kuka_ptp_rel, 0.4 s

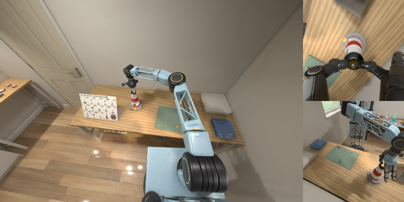R joints -1 85 76 64 101 -80 -139, 799 435 265, -1 0 -100, 93 38 -1, 22, tips 0 -24 157, 30 117 163, 0 21 159, -30 119 162. Torso joints 739. Camera 17 206 1085, 63 2 -78, 3 -100 0

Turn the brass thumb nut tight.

PTP_REL {A1 -0.89, A2 -2.67, A3 -4.80, A4 -0.15, A5 4.68, A6 2.68, A7 34.38}
GRIP(6.7)
SET_thumb({thumb_x 0.0, thumb_y 1.3, thumb_z 0.0})
SET_index({index_x 0.0, index_y -9.2, index_z 6.3})
SET_middle({middle_x 0.0, middle_y -1.7, middle_z 0.1})
SET_ring({ring_x 0.0, ring_y -7.2, ring_z 5.6})
